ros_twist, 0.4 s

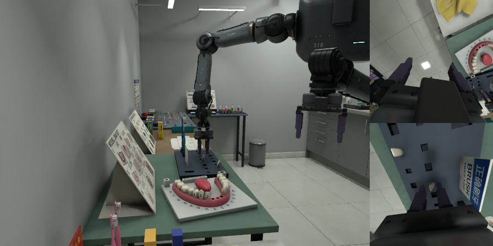R 126 -568 81, 0 0 -100, 60 -80 0, 28. L 462 -33 299, 0 0 -100, 0 -100 0, 94. Base. Camera 1256 -13 467, -85 -50 -18, -51 86 -1

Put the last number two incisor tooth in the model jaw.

right_twist: {linear: {x: 0.003, y: 0.004, z: -0.079}, angular: {x: -0.01, y: 0.02, z: 0.00}}
right_gripper: {position: 0.028}
left_twist: {linear: {x: 0.000, y: 0.000, z: 0.000}, angular: {x: 0.00, y: 0.00, z: 0.00}}
left_gripper: {position: 0.094}
cmd_vel: {linear: {x: 0.000, y: 0.000}, angular: {z: 0.000}}
